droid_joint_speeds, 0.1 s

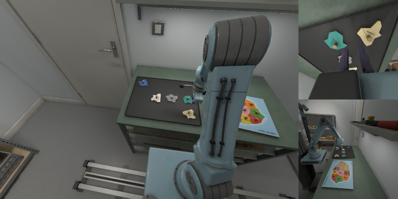R joints -19 27 -28 121 9 42 58, 477 -27 85, 0 -1 -100, -100 4 0, 22. Torso joints 537. Base. Camera 14 194 637, 61 8 -79, 13 -99 0

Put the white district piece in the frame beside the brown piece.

[-0.53, 0.10, -0.02, -0.18, 0.04, 0.13, 0.62, 0.69, 0.000, 0.000, 0.000, 0.00]
